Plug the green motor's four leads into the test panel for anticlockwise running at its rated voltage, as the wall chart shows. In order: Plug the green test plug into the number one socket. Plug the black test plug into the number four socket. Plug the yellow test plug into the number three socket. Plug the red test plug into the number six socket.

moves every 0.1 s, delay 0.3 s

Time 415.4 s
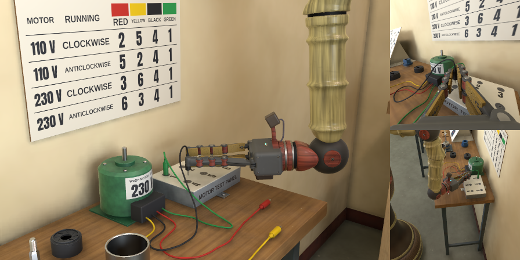C517 R499579463400506507506497600010e568470458

R500499498501510501500
R500499498501509501500
hold
hold
R502498500
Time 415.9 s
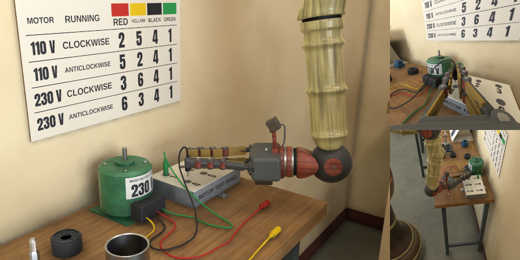C517 R499579462402505521521495598010e562472453

hold
hold
hold
R500498500
R499497501
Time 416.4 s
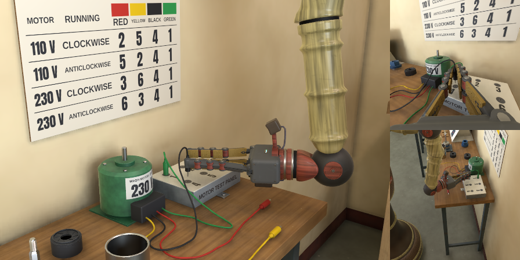C517 R499579462402504522521495598010e561473453

hold
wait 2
R502499499
R502500499499500500500
R503502499
R502504500
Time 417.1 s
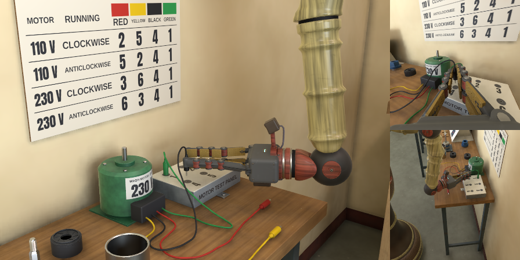C517 R498579462402504522521495598010e561472453

R502505500
R501504500
R502504499
R502504499
R502504500
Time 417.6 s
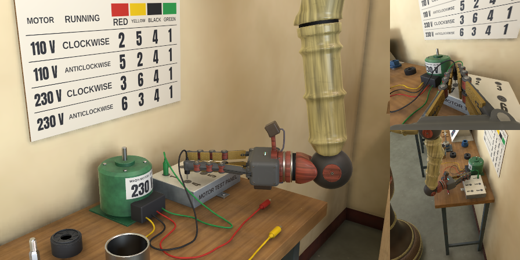C517 R499582462402505522521496598010e561475453

R501504499
R501504499
R502505499
R502506499
R502507498
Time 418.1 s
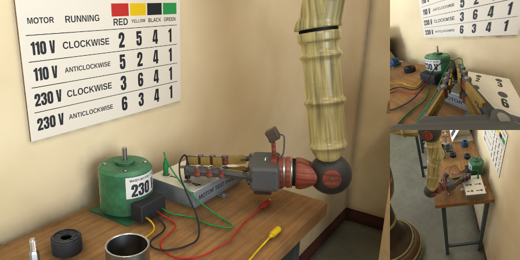C517 R499584462402504522522496598010e561478453

R502508498
R502508498
R502509498
R502512498
R502514497
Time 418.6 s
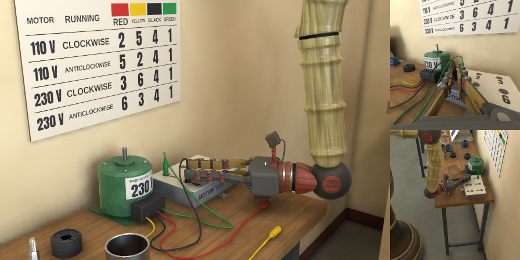C517 R499586462402502522522496598010e561480453

R501499499499500498500
hold
hold
hold
hold
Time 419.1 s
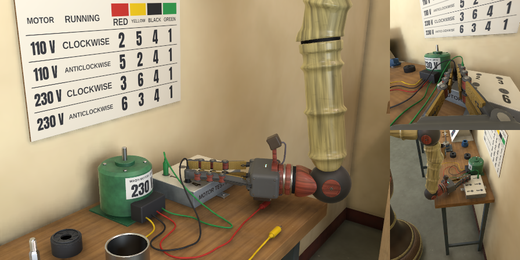C517 R499586462402502522521496598010e562480453

hold
R502498498499500498500
R502497498
hold
hold
R502498498500500500516
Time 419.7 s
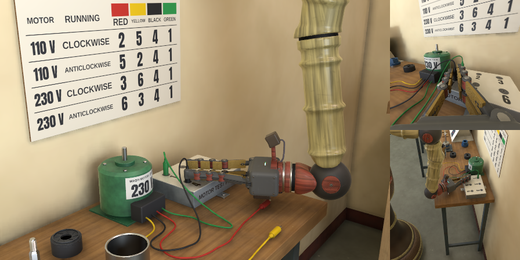C517 R499586462403505522522497598010e561479453

R503499498
R506496497499500498500
R510492496499500494500
R512487496500500488500
R512484495501499484500
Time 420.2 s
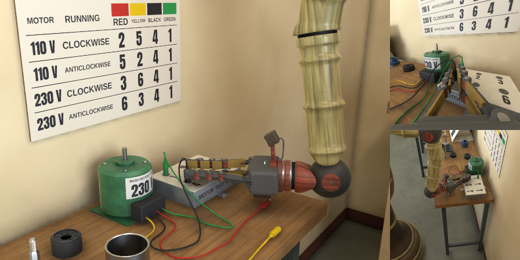C517 R499586462403505522522496597014e561478453

R512484494504499482500
R512485493506498482500
R511486492508498482500
R509486492509498482500
R509487491509498483500
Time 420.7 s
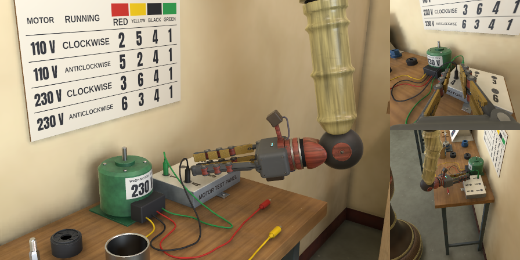C517 R505580459407530522519487597026e562456452

R508487491510497484500
R509488491510496484500
R509488491510496484500
R509488490510495484500
R509488489510495484500
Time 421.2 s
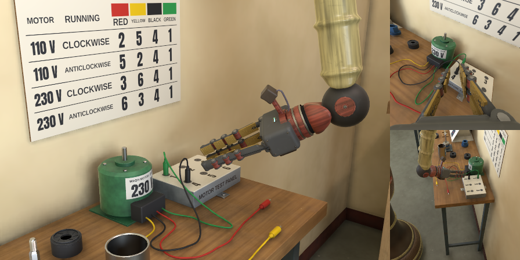C517 R509574455417550525510468594026e560434443

R509488489510495484500
R510488489510494484500
R509488489509493484500
R510488488508493484500
R511487487507493483500
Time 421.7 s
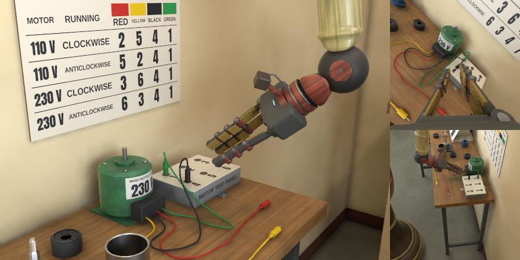C517 R514569449433568530488451586026e558418431

R512486485505492483500
R513485483503492482500
R515485482501491482500
R515485481498490483500
R517486480496491484500
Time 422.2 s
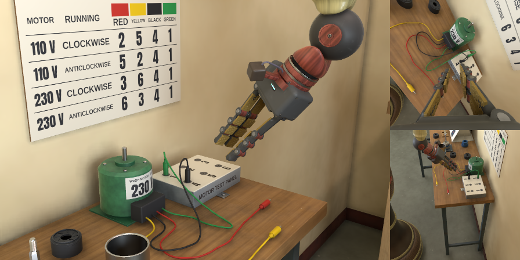C517 R519563442451582530462449577026e559402417

R517487481494491484500
R516488481493491484500
R515490482493490484500
R515492482493490485500
R515495483492491484500
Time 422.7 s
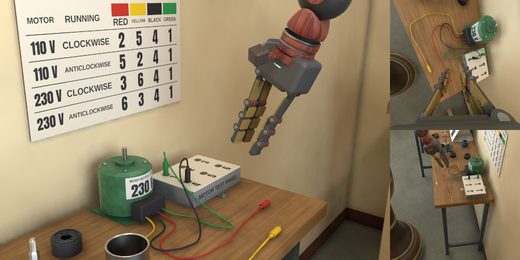C517 R527557432472594518438468572026e566390407

R514496485493491484500
R512499488496491485500
R509500492499493488500
R506500496501496493500
hold
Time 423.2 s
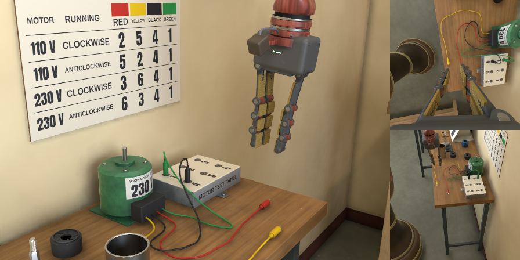C517 R533555424497600505422495562026e567387402

hold
hold
hold
hold
hold
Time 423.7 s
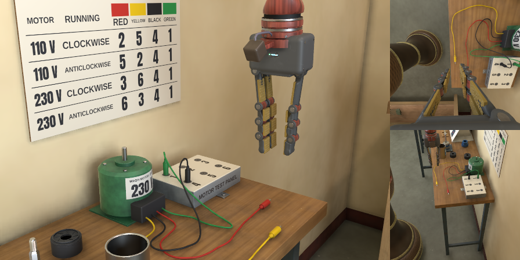C517 R535555423503600505419499559026e565388401

hold
R502499500
hold
hold
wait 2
R501502500e497506502
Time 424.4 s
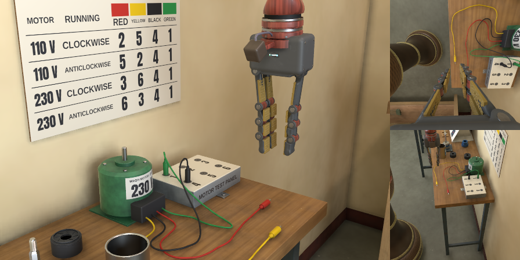C517 R535555423503600505420499559026e565388401

R501509500e497513502
R502516499e498520501
R502522499e497526502
R502526500e495529503
R502526500e495529504
R502523500e497527502
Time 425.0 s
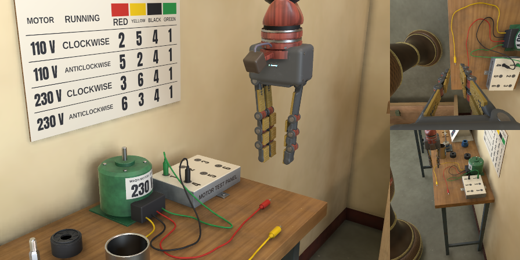C517 R534563423503600505419499559026e564395401

R501520500e499524501
R501521499e498525501
R501521499e498525501
R501521500e498526501
R501521500e499525501
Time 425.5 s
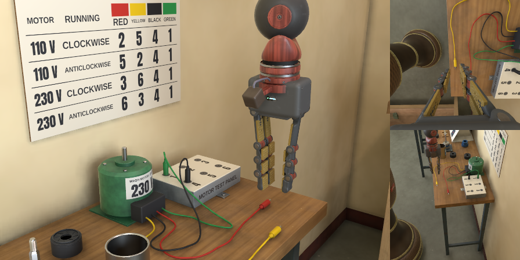C517 R535576423503600505420499559026e564407402

R502522500e498526502
R502521500e498525502
R501518500e500523501
R501512500e503518499
hold
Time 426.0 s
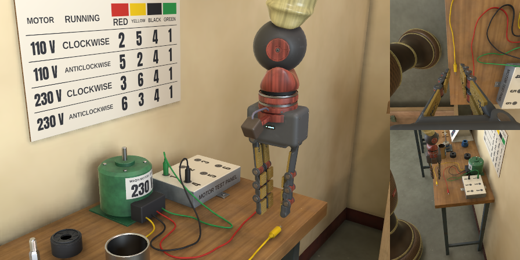C517 R535588423503600505419499559026e564419402

hold
hold
hold
hold
hold
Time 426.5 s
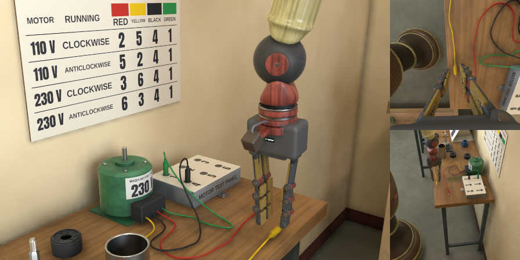C517 R535590423503600505420499559026e565423401

R501508500
R501517500
R501517500
R500510500
R501504500
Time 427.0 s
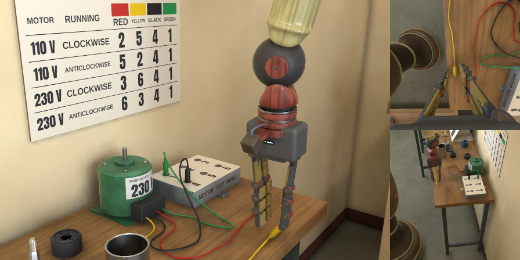C517 R535595423503600505420500559026e562426403

R502502499
hold
hold
R501500500500500500474
hold
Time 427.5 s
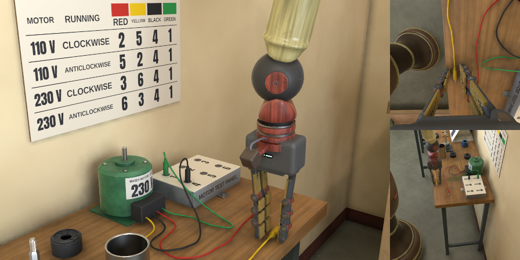C517 R534597423503600505420499559026e560428404

hold
hold
hold
hold
hold
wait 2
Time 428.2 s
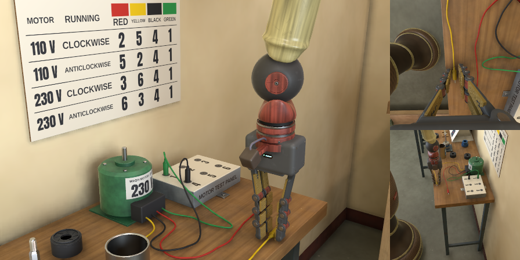C517 R534597423503600505420499559011e560428404

hold
hold
hold
R501495500499500502500
R501489501497502505500
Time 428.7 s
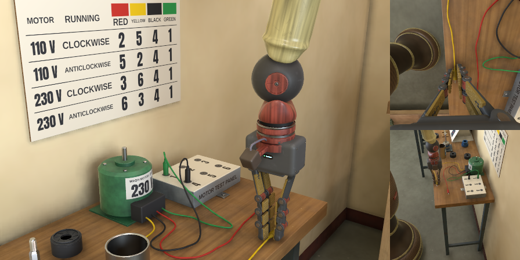C517 R534597423503600505420499559011e560428404

R501484503496504508500
R501484506496505509500
R500485508496505509500
R498486508495505509500
R497485510495505510500
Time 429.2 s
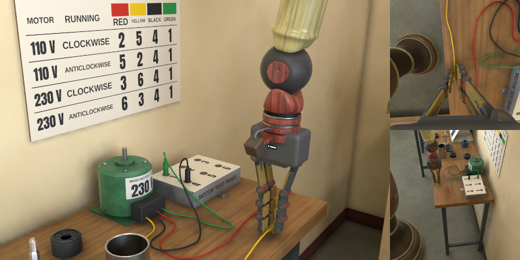C517 R534592424494600501422495563010e566424406

R496484515494506512500
R494483520494507514500
R492483525493508515500
R489482530493508517500
R488483535492508518500
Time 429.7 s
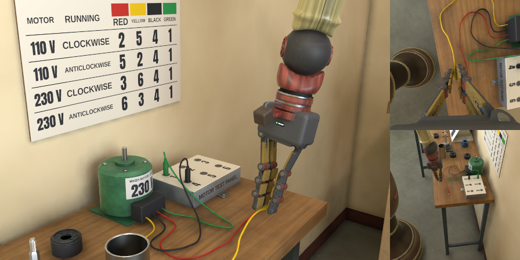C517 R532585431476597493431488571010e576420412

R487484538492509518500
R486487540492509518500
R485488541492509518500
R484490543492509518500
R484491543492510517500
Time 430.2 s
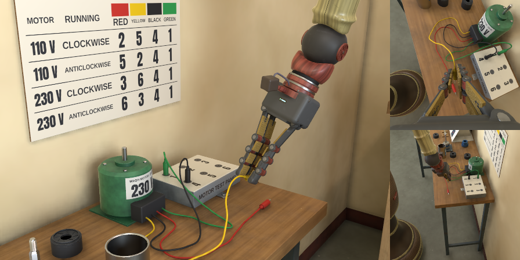C517 R526578449447584486447480583010e586423426

R484494542492510517500
R484495541492510518500
R485497540492509518500
R485499538492510518500
R485501535492510518500
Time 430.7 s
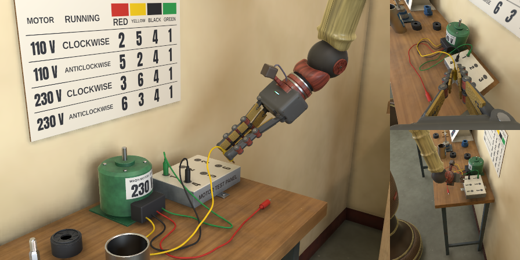C517 R517574471423562486467480592010e591436442

R485503531492510518500
R485504527492509518500
R486505523492510517500
R488507518492510517500
R490508513492509517500
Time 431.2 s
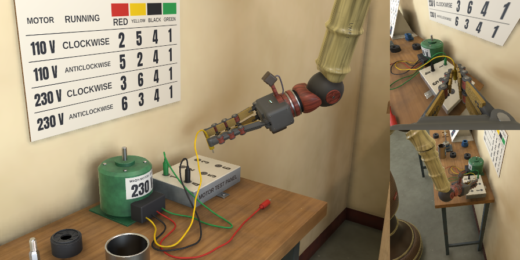C517 R509575489406534493488487598010e591455456

R493509507493508515500
R495507503494507512500
R497504499
Re500515492
R500498498500500500500
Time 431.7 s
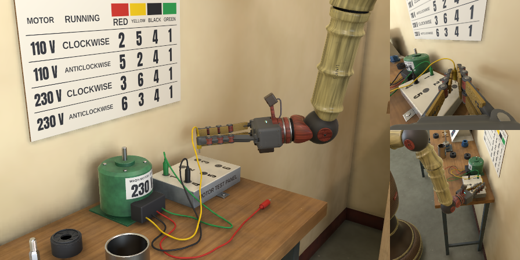C517 R505579496400507504504498600010e587474463

Re502509491
Re502509492
Re502509492
Re502509491
R499499498
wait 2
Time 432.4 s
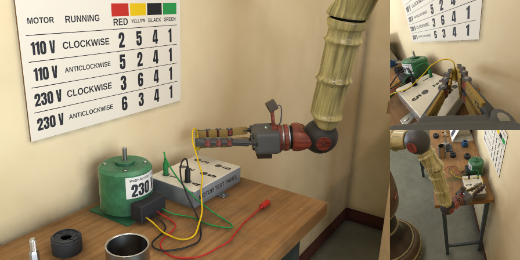C517 R505579496400506505505499600010e587476463

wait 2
R501499498500500501500
R502501498500500502500
R502503498
R502503499
R501503499
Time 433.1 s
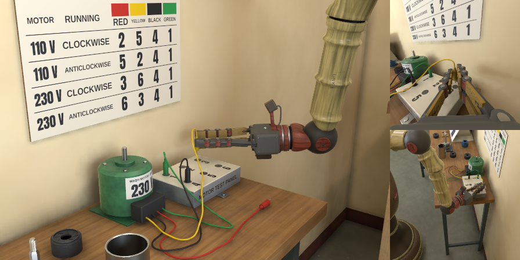C517 R504580495400505505505500600010e586477463

R501504499
R500504499
R500504499
R500505499
R500506498
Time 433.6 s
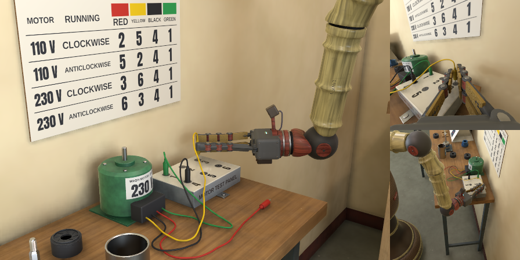C517 R505583495400504505505500600010e586480464

R500506498
R500506498
R500507498
R500509498
R500510497
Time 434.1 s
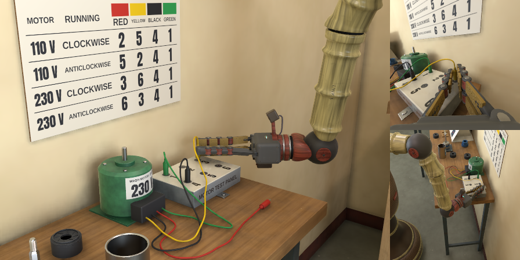C517 R505585495400503505505499600010e586482464

R500509497
R500511497
R501513497
R500499499500500499500
hold
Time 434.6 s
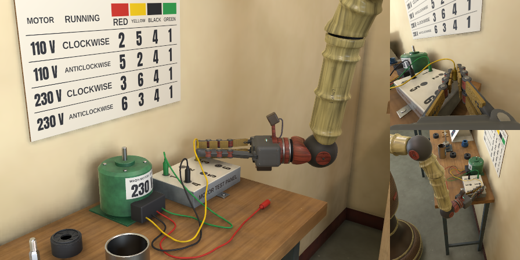C517 R505586495400502505505499600010e586485465

hold
hold
hold
hold
R500498498499500498500
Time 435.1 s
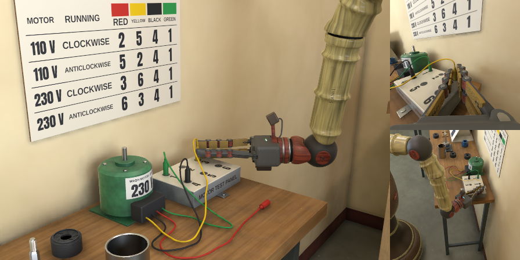C517 R505586495400502505505499600010e586484465

R501497498
hold
R501497498
hold
hold
R501498498500500500515
